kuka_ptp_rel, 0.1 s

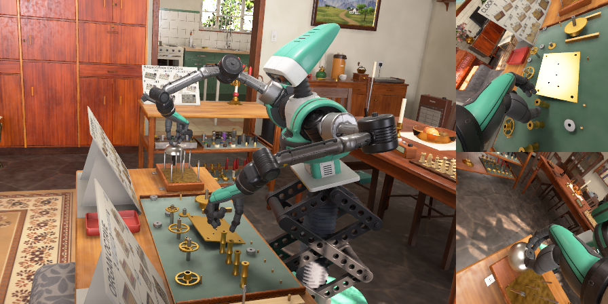R joints 137 7 -141 65 135 -106 171, 560 -165 132, 0 -1 -100, -73 -68 0, 21, tips 14 27 124, 24 62 125, 7 65 125, -10 43 56, -22 42 51. L joints 65 110 -62 98 134 -53 -60, 433 517 89, 1 0 -100, -82 58 0, 31, tips 15 -24 124, 23 -70 125, 6 -70 125, -10 -40 66, -21 -39 60. Torso joints 131. Base. Camera 594 1579 595, -14 -95 -27, -99 12 8

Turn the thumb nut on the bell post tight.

R: PTP_REL {A1 0.78, A2 2.49, A3 3.45, A4 5.18, A5 -7.19, A6 0.90, A7 -4.80}
R: GRIP(26.7)
R: SET_thumb({thumb_x 0.2, thumb_y -1.5, thumb_z 0.1})
R: SET_index({index_x 0.1, index_y 3.2, index_z 0.1})
R: SET_middle({middle_x -0.2, middle_y 2.9, middle_z 0.0})
L: PTP_REL {A1 0.17, A2 0.28, A3 0.12, A4 0.15, A5 0.15, A6 -0.15, A7 0.00}
L: GRIP(31.3)
SET_torso({t1 -1.5})
